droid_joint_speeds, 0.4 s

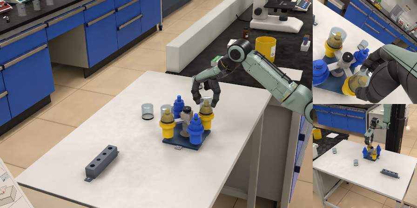R joints -17 -7 131 -4 -87 6, 474 125 977, 0 0 -100, 99 17 0, 43, tips 19 24 148, 31 86 150, 8 86 150, -13 51 67. Torso joints 741. Base. Camera -545 1249 1755, 68 -58 -46, -66 -75 -3

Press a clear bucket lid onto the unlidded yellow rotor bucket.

[0.00, -0.02, -0.07, 0.00, 0.09, 0.01, 0.76, 0.003, 0.002, 0.000, 0.000, 0.000, 0.000, 0.000, 0.000, 0.000, 0.000, 0.000, 0.000, -0.001, 0.000, 0.000, 0.000]
